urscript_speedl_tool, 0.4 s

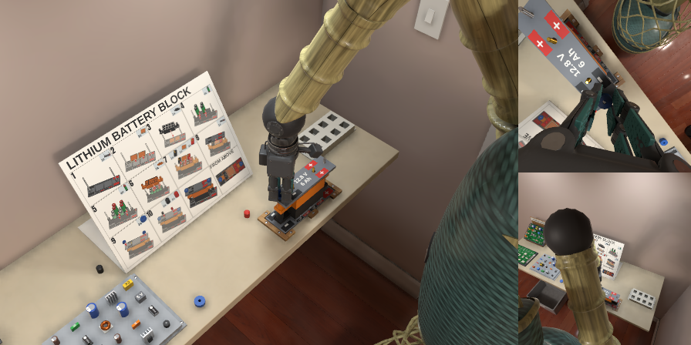R 48 989 828, 0 100 0, -19 0 -98, 20. Camera 1964, 0 75 67, 100 0 0

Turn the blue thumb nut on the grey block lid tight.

speedl(in_tool([0.002, 0.000, -0.015, -0.01, 0.02, -1.23]), a=5)
rq_move(180)
